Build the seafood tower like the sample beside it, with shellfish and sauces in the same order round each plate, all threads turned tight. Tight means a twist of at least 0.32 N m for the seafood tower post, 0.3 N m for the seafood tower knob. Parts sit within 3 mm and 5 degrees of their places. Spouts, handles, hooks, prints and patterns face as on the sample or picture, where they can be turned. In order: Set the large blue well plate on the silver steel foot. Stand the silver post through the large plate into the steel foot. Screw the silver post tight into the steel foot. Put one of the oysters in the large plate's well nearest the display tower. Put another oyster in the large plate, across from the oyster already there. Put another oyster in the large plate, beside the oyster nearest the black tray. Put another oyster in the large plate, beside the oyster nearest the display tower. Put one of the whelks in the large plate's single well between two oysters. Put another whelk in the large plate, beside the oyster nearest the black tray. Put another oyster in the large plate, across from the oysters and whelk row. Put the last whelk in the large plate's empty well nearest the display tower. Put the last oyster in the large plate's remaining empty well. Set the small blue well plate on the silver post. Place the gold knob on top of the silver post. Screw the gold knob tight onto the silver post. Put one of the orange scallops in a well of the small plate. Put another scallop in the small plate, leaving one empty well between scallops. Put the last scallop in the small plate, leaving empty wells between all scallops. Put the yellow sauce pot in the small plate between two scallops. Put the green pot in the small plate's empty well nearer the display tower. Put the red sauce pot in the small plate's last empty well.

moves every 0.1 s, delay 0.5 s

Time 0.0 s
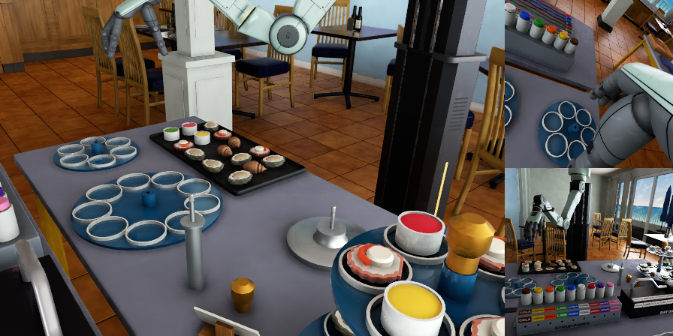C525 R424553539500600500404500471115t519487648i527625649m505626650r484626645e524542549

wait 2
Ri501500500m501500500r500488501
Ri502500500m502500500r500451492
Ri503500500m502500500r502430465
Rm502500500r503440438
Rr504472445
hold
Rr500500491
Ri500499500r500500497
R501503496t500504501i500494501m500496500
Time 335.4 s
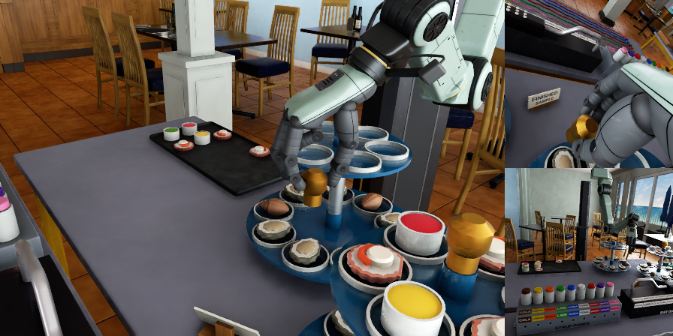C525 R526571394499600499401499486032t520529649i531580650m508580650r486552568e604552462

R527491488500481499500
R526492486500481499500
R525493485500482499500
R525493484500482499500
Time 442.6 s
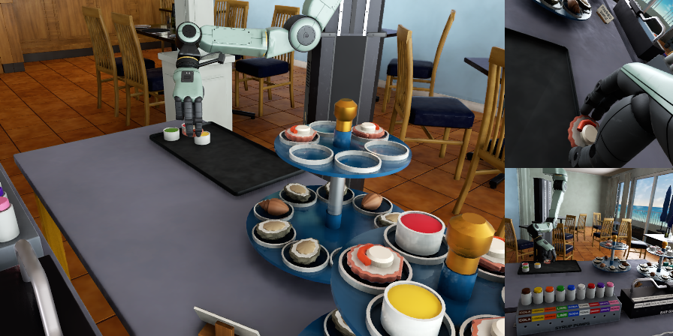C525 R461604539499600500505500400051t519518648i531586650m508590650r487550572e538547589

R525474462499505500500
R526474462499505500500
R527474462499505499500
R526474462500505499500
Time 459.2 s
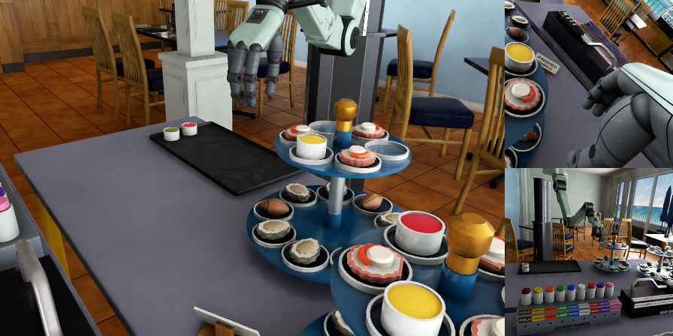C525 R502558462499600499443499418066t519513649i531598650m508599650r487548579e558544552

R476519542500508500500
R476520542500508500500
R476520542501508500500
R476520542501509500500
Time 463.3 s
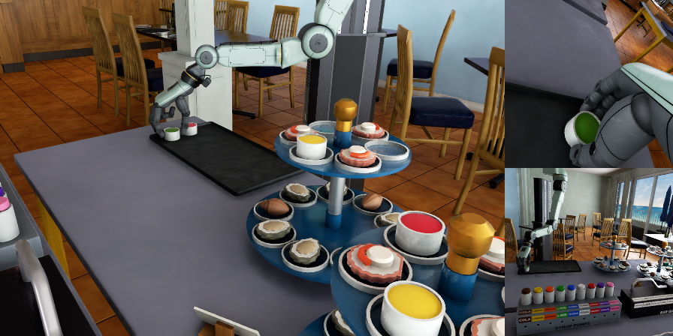C525 R436622577500600500402500480046t519521649i531586650m508586650r487548579e549553596

Ri499492498r500500497
Rr500501497
Rt500512498r500501497
R500499500
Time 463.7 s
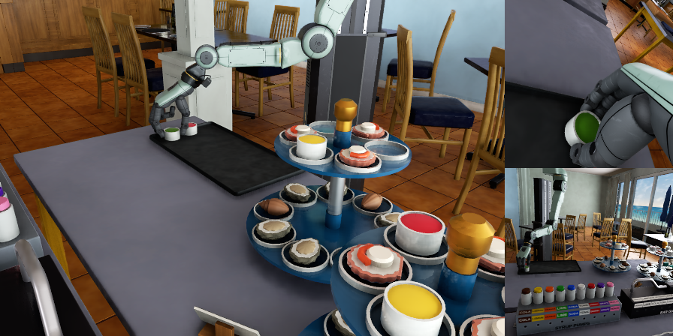C525 R436622577500600500402500480044t520523649i531586650m508587650r487548576e549553596

R500493500i499493499r500501497
R501485498
R507479491500498501500
R515475483500496500500r499502499
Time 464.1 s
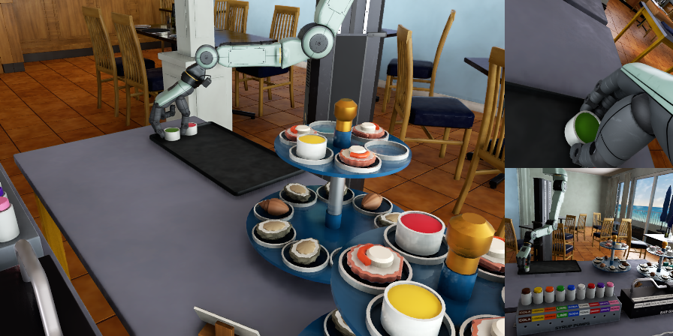C525 R436622577500600500402500480044t520523649i531586650m508586650r487549572e549553596

R522472474500494500500
R526472468500492500500
R529475465500492500500
R530476463500492499500
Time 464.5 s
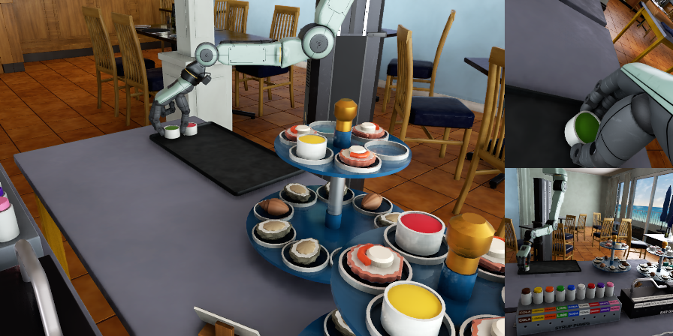C525 R436620577500600500402500480044t519523649i531586650m508586650r487550569e550553596

R530476463500491499500
R530476463500491499500
R530476463500491499500
R530476463499491499500
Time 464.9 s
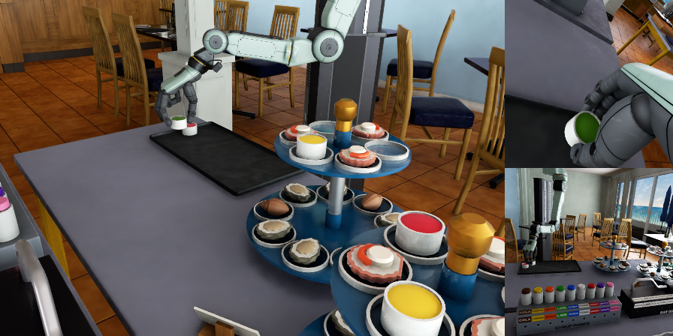C525 R445608566499600500404499471044t519523649i531586650m508586650r486552568e558556594

R530476463499492499500
R530476463500492499500
R530476463500491499500
R530476463499491499500
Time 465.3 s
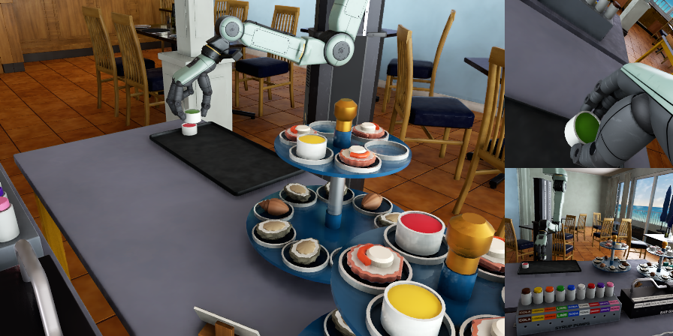C525 R458597550499600500409499459044t519523649i531586650m508586650r486552568e565558592

R530475463499491500500
R530475463500491500500
R530476462500492499500
R530476462500492499500
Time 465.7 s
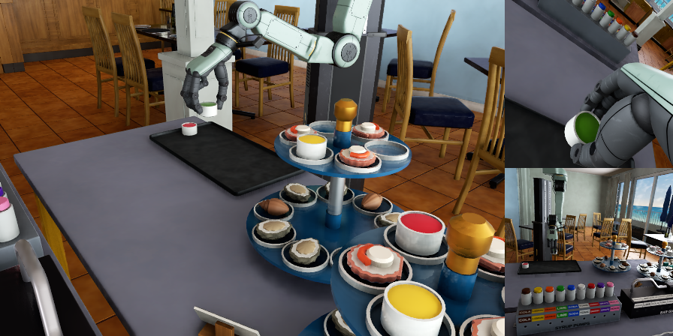C525 R472586533499600500414500448044t519523649i531586650m508586650r486552568e568558589

R530476463499491499500
R530476463499491499500
R530475463500492499500
R530476463500492499500
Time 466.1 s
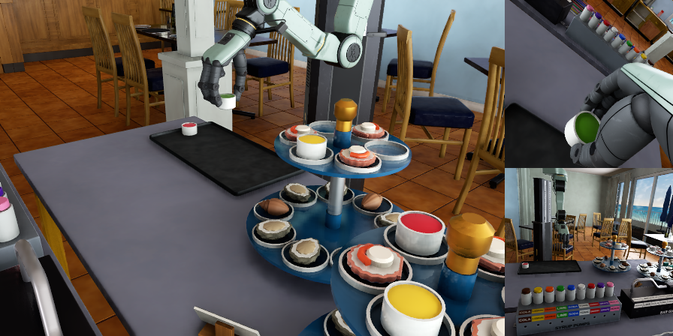C525 R484577519499600500421499438044t519523649i531586650m508586650r486552568e568558584

R531477463499491500500
R531477463499491500500
R530478463500491499500
R530480463500491499500
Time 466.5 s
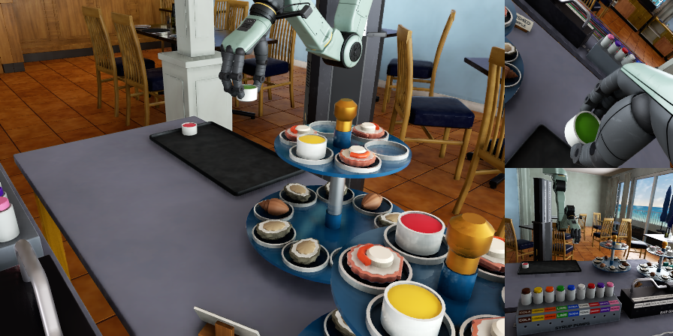C525 R499565500499600500431499428044t519523649i531586650m508586650r486552568e567556576

R531481462500491500500
R532482462500491500500
R533484461499491499500
R533486461499491499500
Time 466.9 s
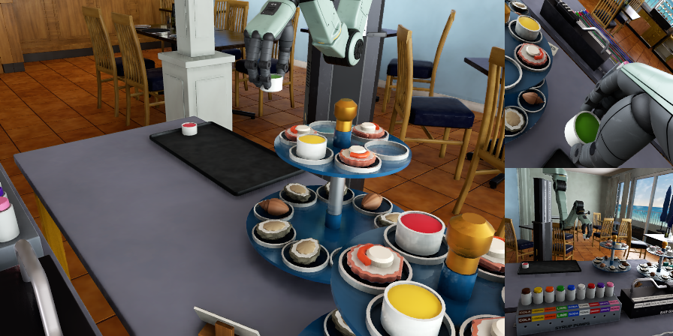C525 R512555484499600500441499419044t519523649i531586650m508586650r486552568e565552565

R532489461499491500500
R532492460499491500500
R533496459499491500500
R533500460499491500500
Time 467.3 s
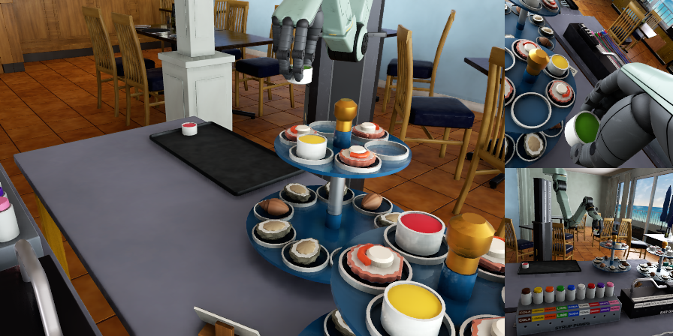C525 R524548469499600501451500413044t519523649i531586650m508586650r486552568e566547552

R532509462499491500500
R529518465499492500500t502512498m499494498
R523531473499494499500
R516540481499496499500
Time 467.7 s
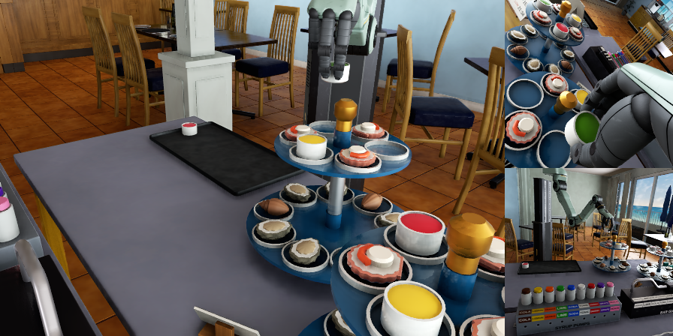C525 R541542449499600500466500406044t519523649i531586650m508586650r486552568e569540540

R508541489499497500500
R502535496
R500526500
R499517501
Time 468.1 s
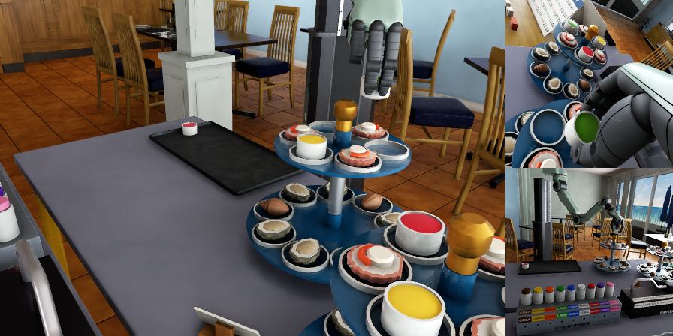C525 R555546432499600501479501402044t519523649i531586650m508586650r486552568e574534532

R499508501
hold
hold
Rt500512498
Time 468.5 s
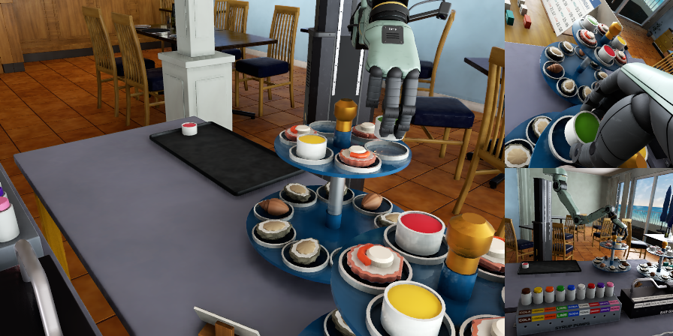C525 R560563425499600501483501401044t520523649i531586650m507586650r486552568e576536534

Rt500509499i500495499m500496499
R500500500t500503500i500498500m500499500
R500501500t500499500i500501500m500501500
hold
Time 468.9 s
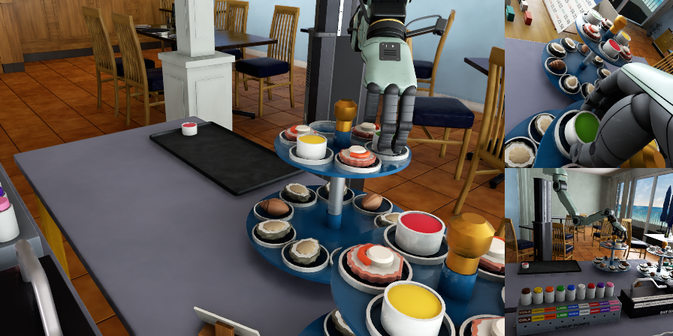C525 R560567426500600500483500401044t520523649i531586650m507586650r486552568e577538536

Ri500501500m500501500
Rt500499500i500501500m500501500
R500498501t500497500i500503500m500503500
R500492501t500493500i500508500m500507500r500498503
R500485501t500492500i500510500m500510500r501497507
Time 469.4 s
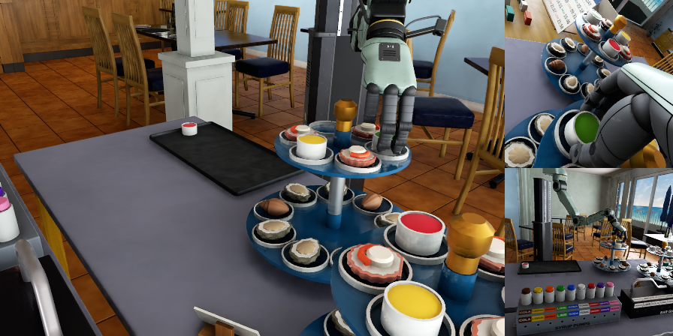C525 R560568426500600500483500401045t520522649i531586650m507586650r486552568e577538536

R499476506t500495500r501497508
R498471515500501500500t500499500m501504500r500499507
R496472529500502500500r500499505
R495477542500502500500
R494484549501502500500r500500502
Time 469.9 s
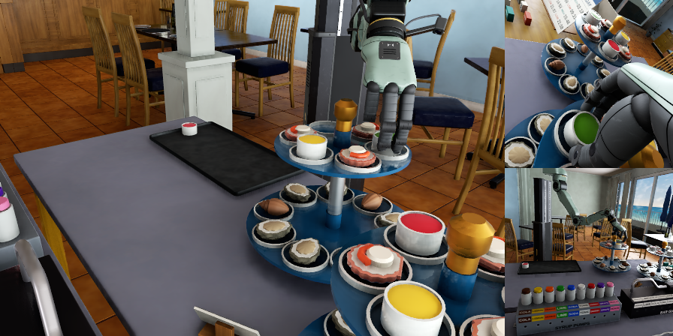C525 R560567426500600500483500401051t520519649i531589650m507589650r486552568e577538536

R493491552501503499500
R492496553501503499500
R490498552502503500500
R486501551502503500500
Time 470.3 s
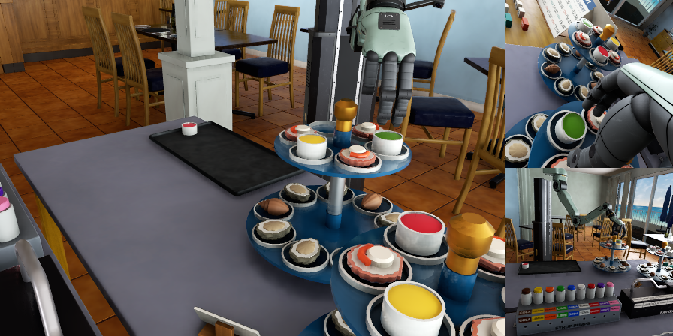C525 R559555433499600499482499402065t520514649i531598650m508598650r486549578e576539537

R482505551502503500500
R479508549501503500500
R476510547501503500500
R474513545502503499500
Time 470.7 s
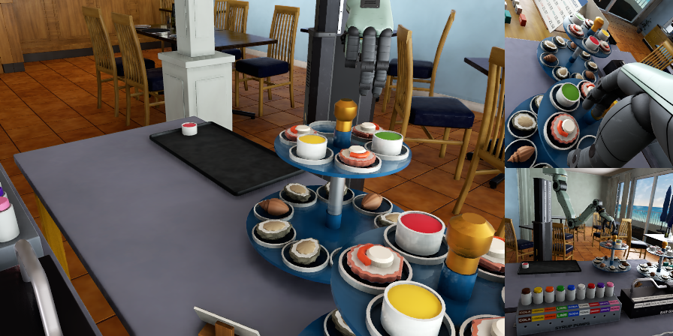C525 R556550452500600498478498402065t520514649i531598650m508598650r486549579e576548550

R472515543502503499500
R470517541501503500500
R469518540501503501500
R468519539501503500500
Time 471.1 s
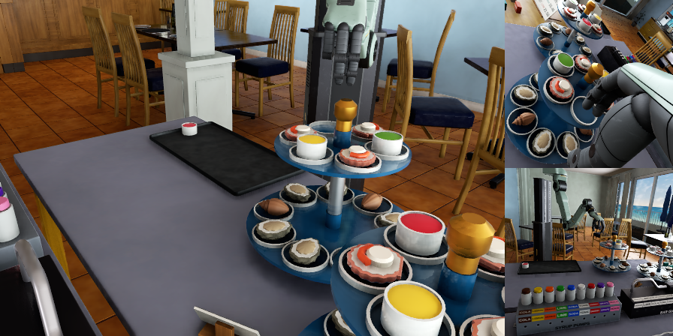C525 R548551477499600499473498404065t520514649i531598650m508598650r486549580e575554565

R468519538500503500500
R467520536501503501500
R467520535501503501500
R467520535501503500500
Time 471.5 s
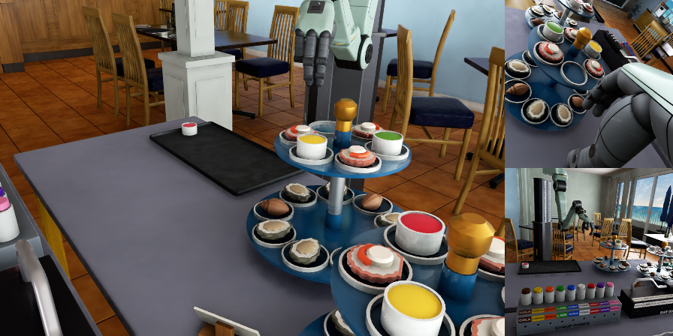C525 R536557497500600499469499405065t520514649i531598650m508598650r486549580e576558580

R466521536501503500500
R466521535500504501500
R466520535500504501500
R466520535501503501500
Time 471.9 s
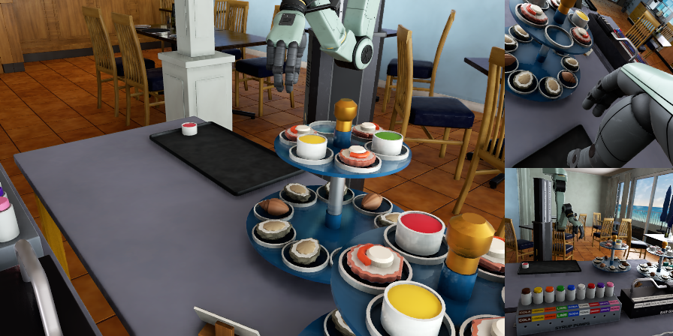C525 R522566514500600499464499407065t520514649i531598650m508598650r486549580e579560590

R467520535501503501500
R467520535501503500500
R466520535501503500500
R466520535501503501500
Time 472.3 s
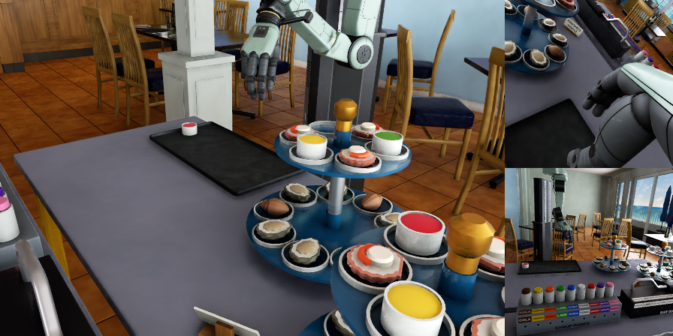C525 R506575530500600499460499408065t520514649i531598650m508598650r486549580e580561595

R466520535501503501500
R467520535501503501500
R467520535501503501500
R466520535500503501500
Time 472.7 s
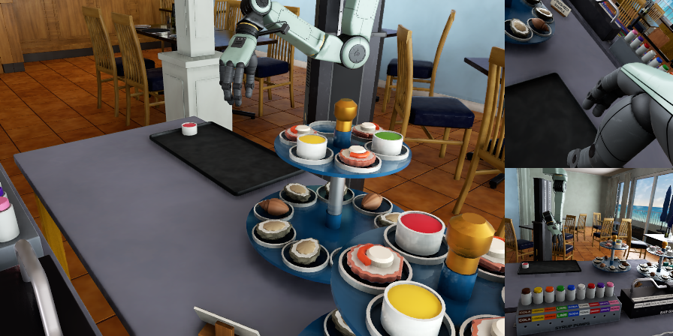C525 R493583544500600499456499410065t520514649i531598650m508598650r486549580e576560596

R466520535500503501500
R467520535501503500500
R467521534501503500500
R470521531501503501500
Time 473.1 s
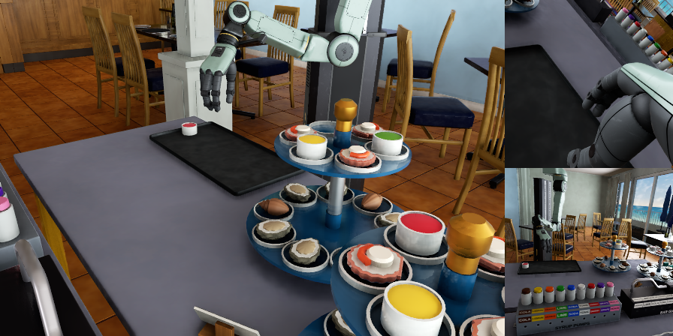C525 R476593562500600500452500412065t520514649i531598650m508598650r486549580e569559598

R475520526501503501500
R484517517
R491513509
hold
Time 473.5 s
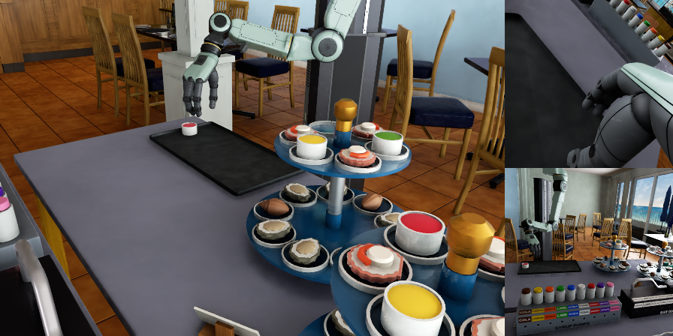C525 R461603577501600499448500415065t520514649i531598650m508598650r486549580e557556602

R500501500
hold
hold
R499505499t500502500i500498500m500498500
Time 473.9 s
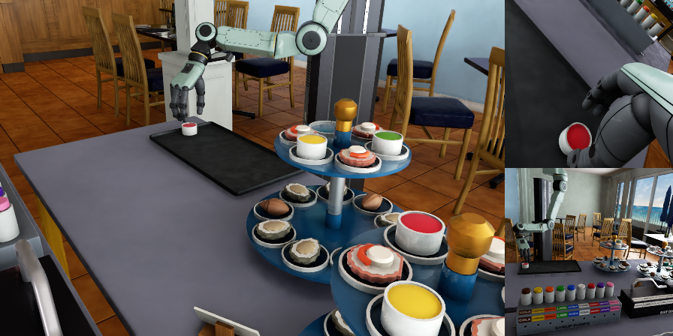C525 R450612589501600499445500416065t520514649i531598650m508598650r486549580e547552606

R498511498t500505500i500495500m500495500
R498515499m500495500
R499517500t500505500i500495500m500495500
R500514500t500504500i500494500m500495500
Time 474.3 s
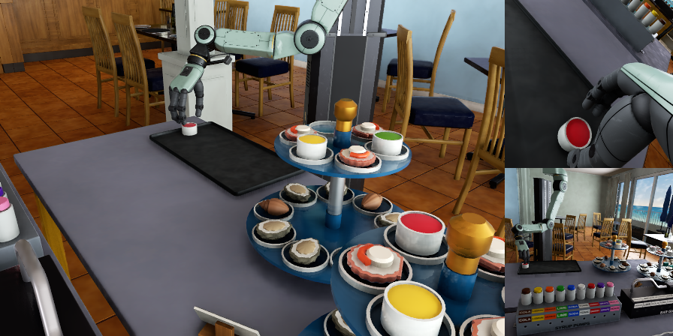C525 R449613590500600500445500416065t520514649i531598650m508598650r486549580e547552606

R501510500t500504500i500494500m500495500
R500505500t500504500i500494500m500495500
R500501500t500504500i500493500m500495500
Rt500499500i500493500m500495500
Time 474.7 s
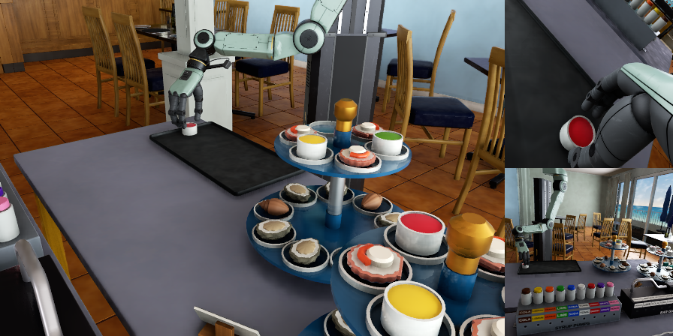C525 R449618589500600500445500416057t520518649i531594650m508594650r486549580e546551606

Rt500504499i499498499m500499499
Rt500510499i499497499m500498499r500500497
Rt501515498i499497499m500497499r500500496
Rt501513498i499495499m500496499
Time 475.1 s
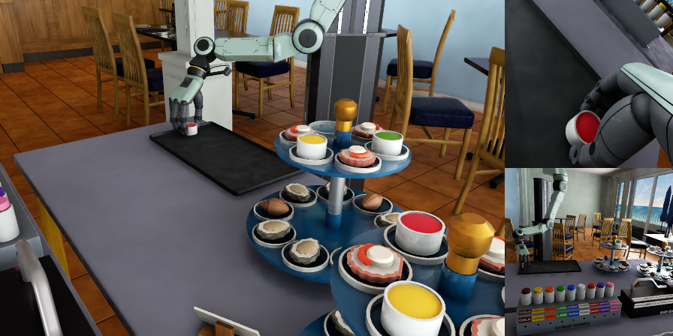C525 R449622589500600500445500416047t520522649i531587650m508588650r486549580e545551606

Rt501513498i499492498m500493498r500500497
Rr500500497
Rr500500497
Rr500501497
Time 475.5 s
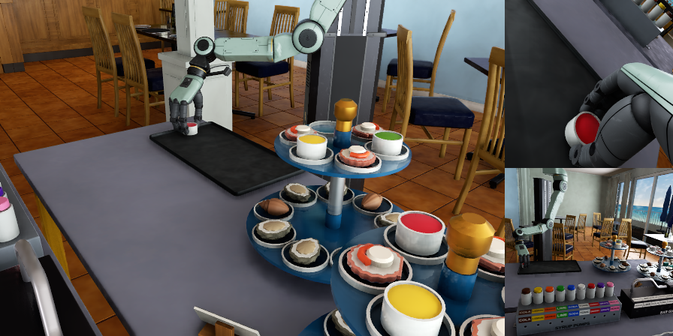C525 R449622589500600500445500416045t520522649i531585650m508586650r486549579e545551606

Rr500501497
R500498500
R500493500r500501497
R502486498500501500500
